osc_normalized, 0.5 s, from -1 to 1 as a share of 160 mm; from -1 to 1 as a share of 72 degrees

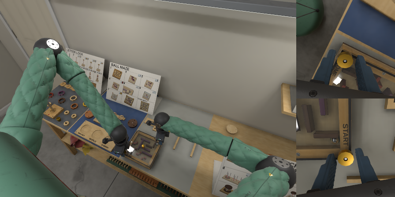R 632 -10 54, 0 0 -100, 98 22 0, 33. L 464 157 53, 0 0 -100, 96 26 0, 35. Base. Camera 148 -210 989, 59 34 -73, 47 -88 -4

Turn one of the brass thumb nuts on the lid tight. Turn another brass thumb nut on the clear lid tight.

[0.002, -0.002, -0.001, 0.000, 0.001, 0.402, 0.37, -0.004, -0.004, 0.000, -0.002, 0.003, 0.402, 0.37, 0.000, 0.000, 0.000]
